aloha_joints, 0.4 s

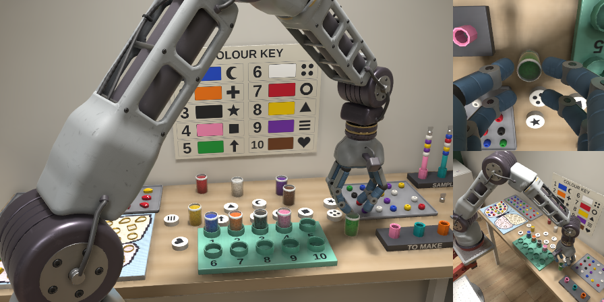R joints 59 35 97 0 48 -147, 599 -505 79, 0 -1 -100, 3 100 -1, 26, tips 18 -21 147, 18 21 147, -18 21 146, -18 -21 147. Torso joints 345. Camera -156 -170 537, 92 -8 -39, -10 -99 -3
[1.038, 0.609, 1.687, -0.007, 0.838, -2.573, 0.20, 0.018, -0.021, 0.147, 0.018, 0.021, 0.147, -0.018, 0.021, 0.146, -0.018, -0.021, 0.147, 0.345]

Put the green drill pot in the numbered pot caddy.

[1.037, 0.656, 1.708, -0.008, 0.769, -2.570, 0.11, 0.018, -0.016, 0.147, 0.018, 0.015, 0.147, -0.018, 0.014, 0.146, -0.018, -0.015, 0.147, 0.345]
